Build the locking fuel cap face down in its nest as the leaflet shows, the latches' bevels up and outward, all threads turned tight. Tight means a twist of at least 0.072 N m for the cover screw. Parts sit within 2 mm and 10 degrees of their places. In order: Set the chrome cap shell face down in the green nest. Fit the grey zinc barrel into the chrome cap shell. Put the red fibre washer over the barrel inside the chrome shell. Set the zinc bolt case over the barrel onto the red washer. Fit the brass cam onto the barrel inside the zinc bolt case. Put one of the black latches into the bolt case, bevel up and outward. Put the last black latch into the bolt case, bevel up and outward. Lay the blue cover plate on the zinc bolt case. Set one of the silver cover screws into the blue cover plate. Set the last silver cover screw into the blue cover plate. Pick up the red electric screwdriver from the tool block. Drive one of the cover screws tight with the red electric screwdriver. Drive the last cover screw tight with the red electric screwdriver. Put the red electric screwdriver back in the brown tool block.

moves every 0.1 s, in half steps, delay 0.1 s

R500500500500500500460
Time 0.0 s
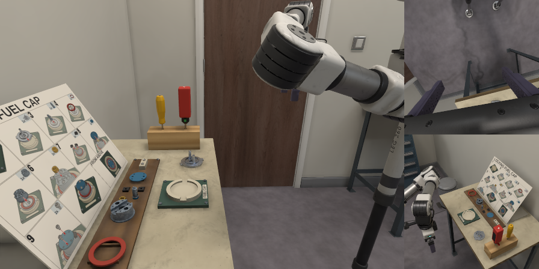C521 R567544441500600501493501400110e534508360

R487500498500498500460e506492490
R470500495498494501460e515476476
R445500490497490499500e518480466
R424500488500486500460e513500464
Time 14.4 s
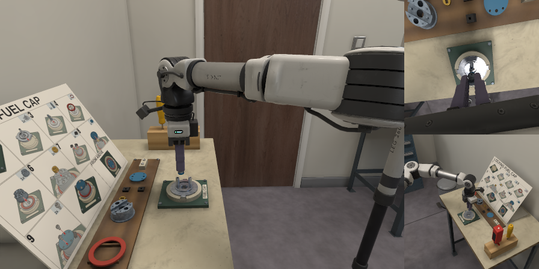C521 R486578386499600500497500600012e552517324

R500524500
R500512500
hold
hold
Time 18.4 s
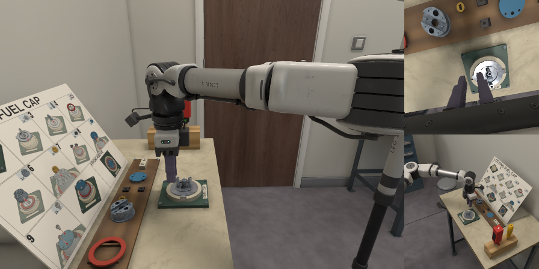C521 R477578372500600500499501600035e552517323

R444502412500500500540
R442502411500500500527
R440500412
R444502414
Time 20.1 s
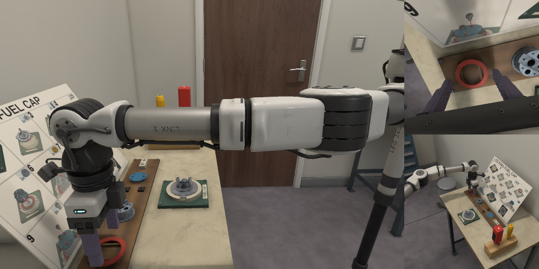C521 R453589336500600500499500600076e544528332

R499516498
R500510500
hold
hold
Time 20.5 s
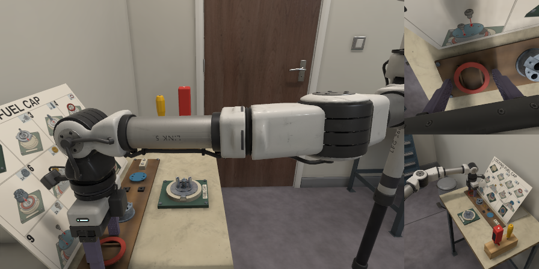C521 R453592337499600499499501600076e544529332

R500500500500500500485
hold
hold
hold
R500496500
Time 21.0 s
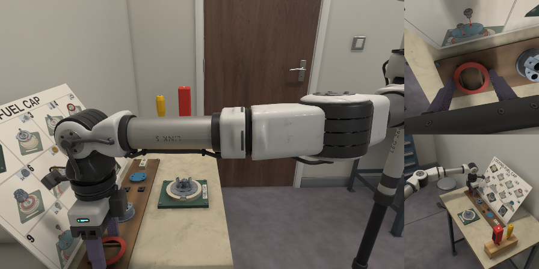C521 R453592336499600499499501600065e544529332

R500480500
R501462502
R509444513
R519436528
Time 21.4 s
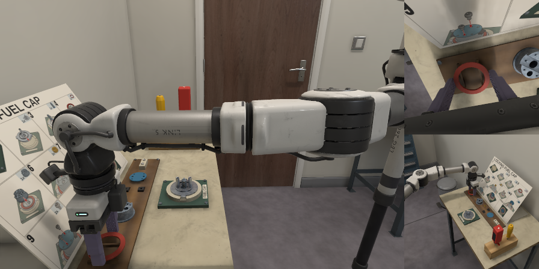C521 R454587337499600499499501600065e545526331

R533452550
R545474569
R555490582
R560496588
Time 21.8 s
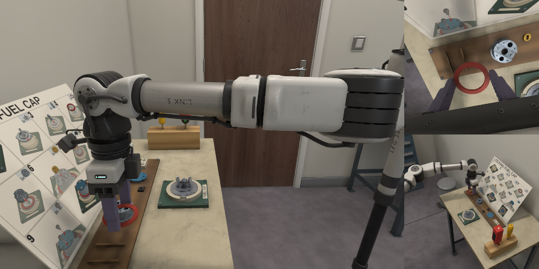C521 R462578349499600499499501600065e550520325

R561500590
R559502591
R559502591
R557502587
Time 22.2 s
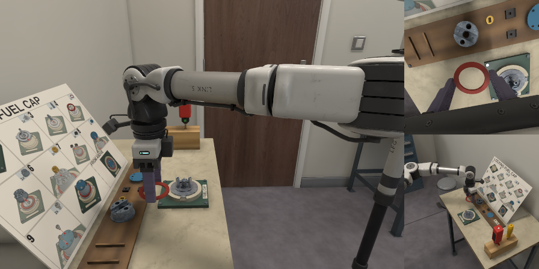C521 R475578368499600499499501600065e553517323

R549504576
R540508563e492506506
R528516544
R516522526
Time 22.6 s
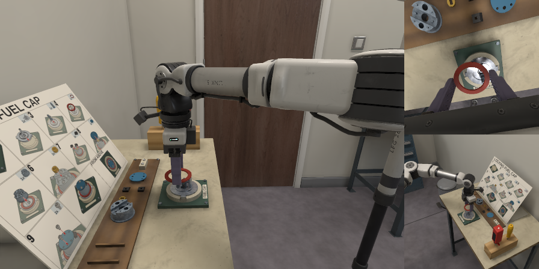C521 R485579383499600499499501600065e552517324

R507518510
R504510503
hold
hold
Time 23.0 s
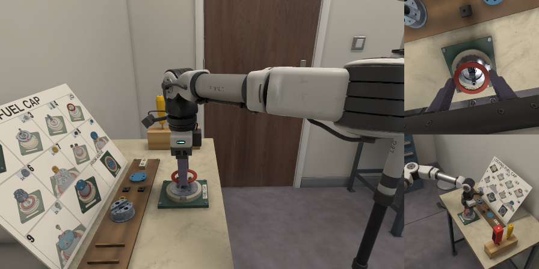C521 R487582385499600499499501600065e552518324

hold
R498500501
R496504502501500497500
R498508501
R500510500
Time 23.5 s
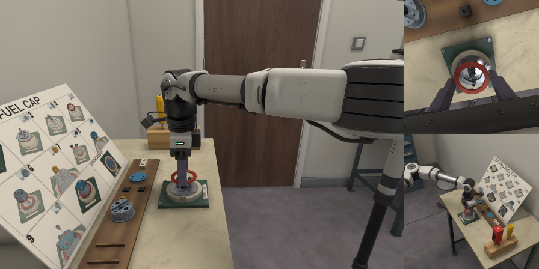C521 R486583386501600500499500600065e551519324

R500510500
R500510500
R500512500
R500512500
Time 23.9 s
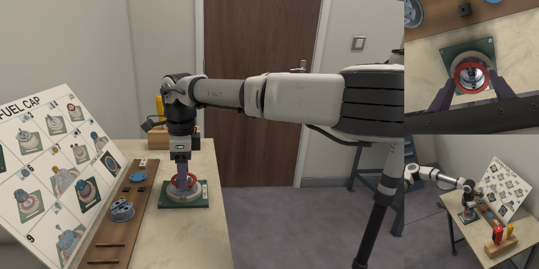C521 R486585385500600500499500600065e551520324

R500512500
R501510502
R501510502
R500512500
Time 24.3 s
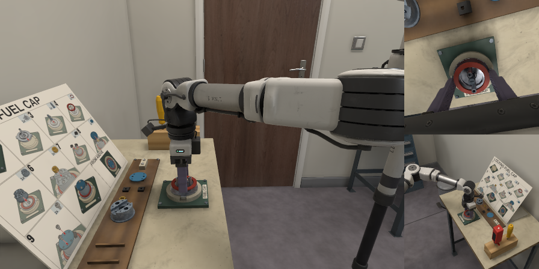C521 R486588386500600500499500600065e551521324

R500512500
R500510500
R500508500
hold
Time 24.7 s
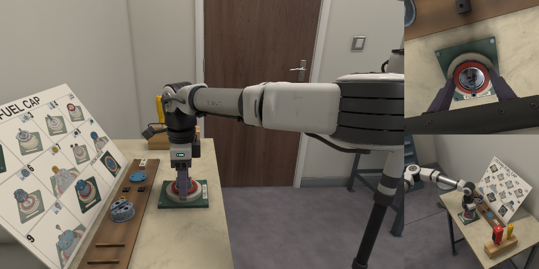C521 R486590386500600500499500600065e551522324

hold
R500502500500500500510
R500502500500500500508
hold
hold
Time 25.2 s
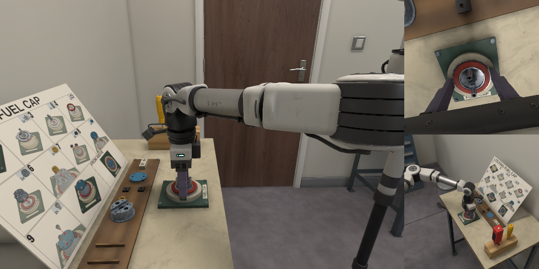C521 R486590386500600500499500600075e551522324

R500498500
R500482500
R497462499
R494448497500502500500
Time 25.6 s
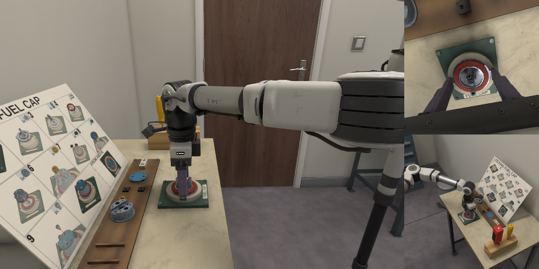C521 R486586386500600500499500600073e551520324

R486448491500504500487
R465464476500508500500
R441482461500512500500
R422494451500518500500
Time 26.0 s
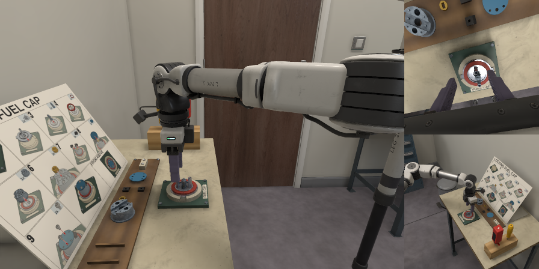C521 R479578381500600500505500600060e550517326

R411500443500520500500
R411502443500520500500
R416506445500518500500
R431516455498516501500
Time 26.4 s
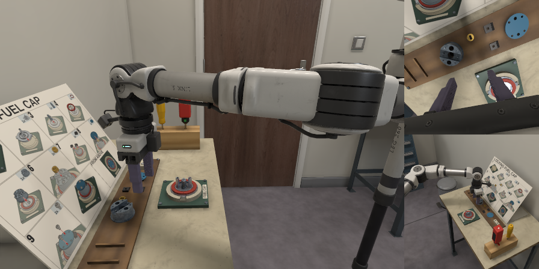C521 R460578369501600500519499598060e543521335

R446526467499512503500
R467528481499508503500
R486526491
R496516497
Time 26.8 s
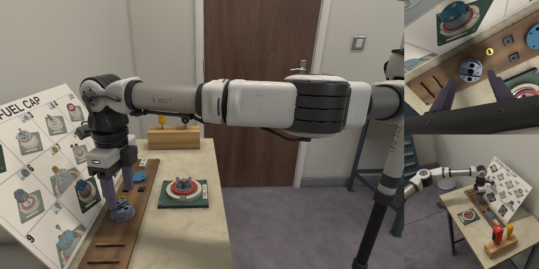C521 R452584364501600500525500597060e539525340

hold
R500500500
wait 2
R498510501
R498520501
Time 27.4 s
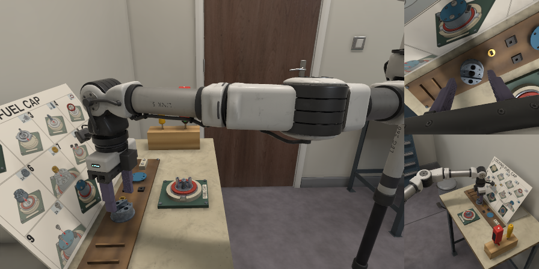C521 R452585364500600500525500597060e539526340

R498528501
R498530501
R500524500
R500516500500500500481
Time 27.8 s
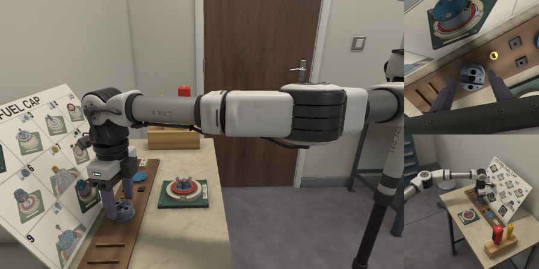C521 R452590364500600500525500597060e539528340

R500508500
hold
hold
hold
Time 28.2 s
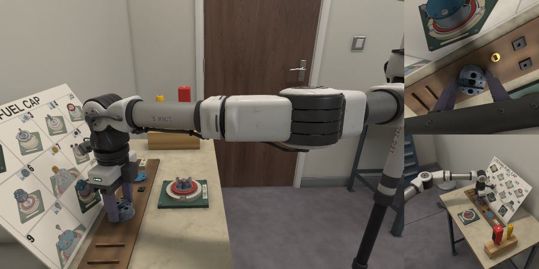C521 R452592364500600500525500597048e539529340

hold
R501498502500500500492
R501482502
R503462501
R509440504500496500500
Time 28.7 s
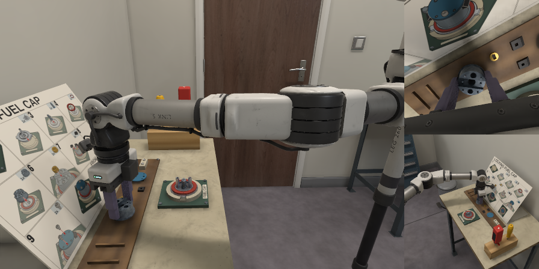C521 R452588364500600500525500597048e539527340

R517428511500490500500
R534438522496480500500
R554456533491470500500
R569478545488462502500
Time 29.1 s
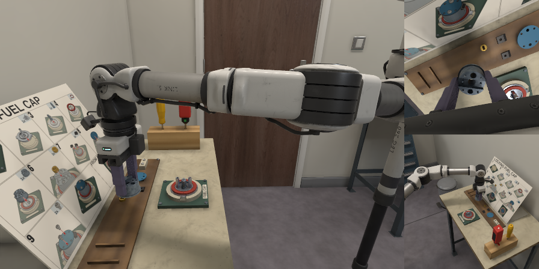C521 R459576369500600496511504599048e543519336

R579492551488456502500
R583500554488454504500
R579502551488456504500
R571504544488462504500
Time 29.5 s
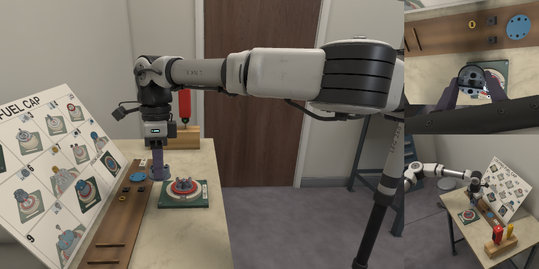C521 R477575380499599487478512597048e547512331

R558508537490468503500
R538516525494478501500
R522520516498486501500
R511516508
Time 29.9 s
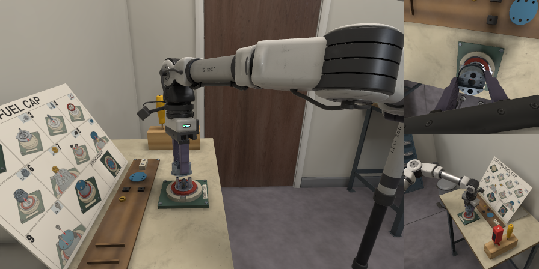C521 R486578386500598482461516591048e548510332

R504508503
hold
hold
R500500500
hold
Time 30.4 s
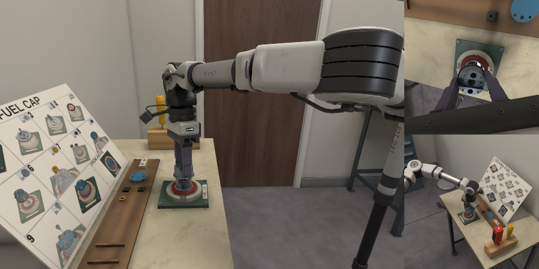C521 R486579386500598482461516591048e548510332

hold
R500504500
R500508500
R500510500
R500508500
R500506500
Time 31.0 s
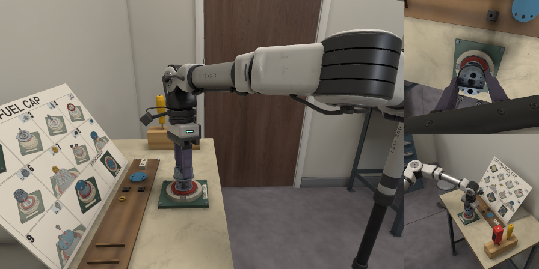C521 R486581386500598482461516591048e547511332

R501504497
R500504496
hold
R500506496509500500500
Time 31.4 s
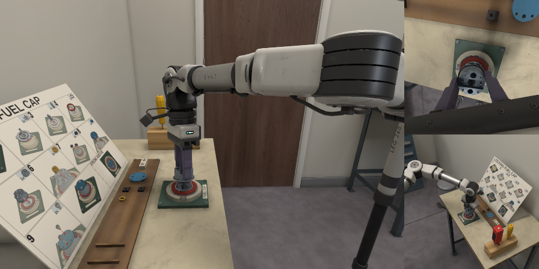C521 R486581386500598483461516591048e547511331

R500506496518500500500
R500504500521500500500
R500506500518500500500e514528475
R501508502513500500500
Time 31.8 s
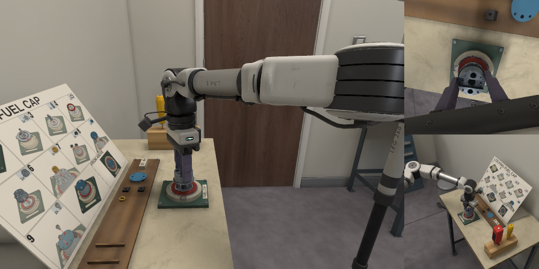C521 R486582385500600496461504592048e551516326

R500508500509500500500
R501508502
R500508500
R500508500
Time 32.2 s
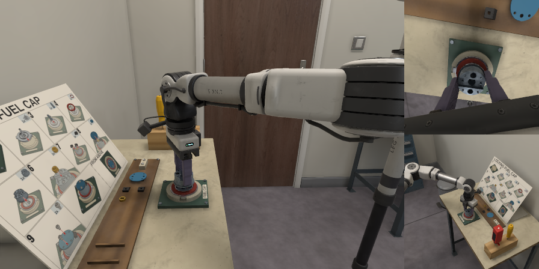C521 R486584385500600500461500592048e551518324

R500508500
R500508500
R500508500
R500508500
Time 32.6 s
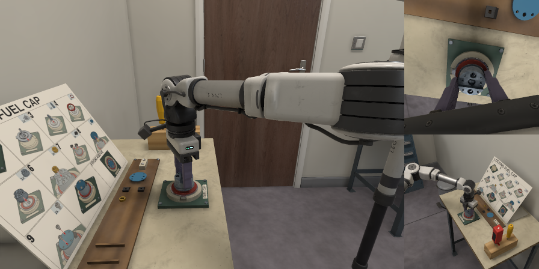C521 R486586385500600500461500592048e551519324

R500508500
hold
hold
R500500500
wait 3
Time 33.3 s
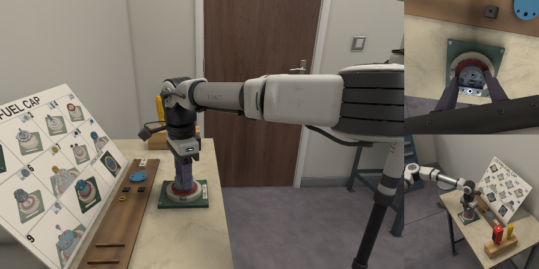C521 R486587385500600500461500592048e551519324

R500500500500500500510
R500500500500500500509
hold
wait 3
R500496500
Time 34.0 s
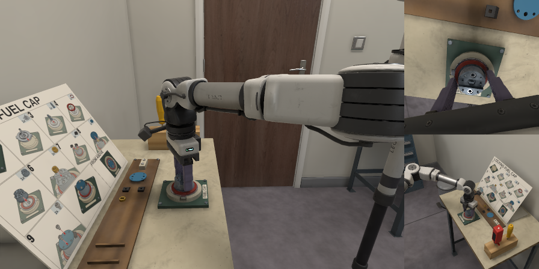C521 R486587385500600500461500592057e551519324

R500480500
R497464499500496500467
R487456498500486500500
R468460494500472500500
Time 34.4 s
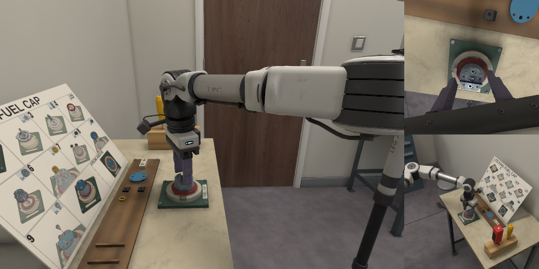C521 R485580385500600500457500590057e551516325

R439476487500448500500
R415490481498424501500
R400498478498410501500
R393502477498406501500
